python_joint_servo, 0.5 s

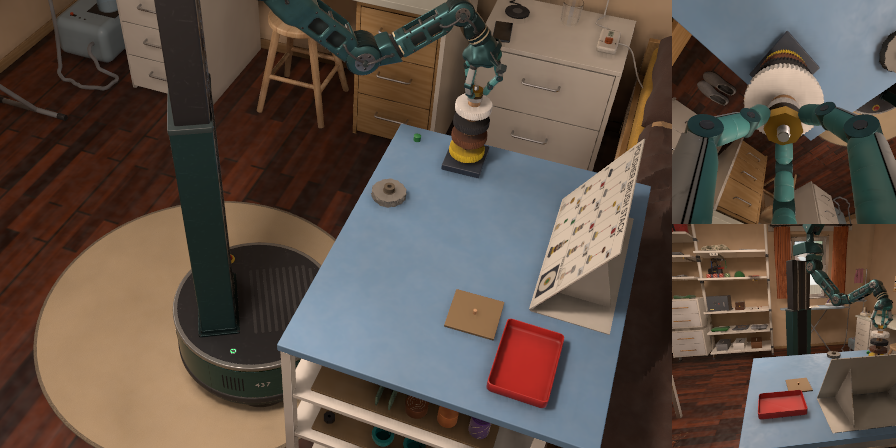R joints -3 39 80 -11 -80 -165, 636 10 253, 0 0 -100, -97 23 0, 33, tips 0 -24 153, 21 12 153, -22 13 153. Torso joints 763. Base. Camera 2 -1736 1545, 10 70 -70, 99 -14 1
arm.servo_j([-0.056, 0.674, 1.396, -0.191, -1.393, -2.881])
arm.gripper.move(0.033)
arm.move_thumb(0.000, -0.024, 0.153)
arm.move_index(0.021, 0.012, 0.153)
arm.move_middle(-0.022, 0.013, 0.153)
torso.move(0.763)
base.move(0.000, 0.000, 0.000)

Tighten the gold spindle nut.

arm.servo_j([-0.137, 0.808, 1.124, -0.651, -1.647, -2.054])
arm.gripper.move(0.015)
arm.move_thumb(0.000, -0.004, 0.144)
arm.move_index(-0.001, 0.000, 0.140)
arm.move_middle(0.002, -0.001, 0.140)
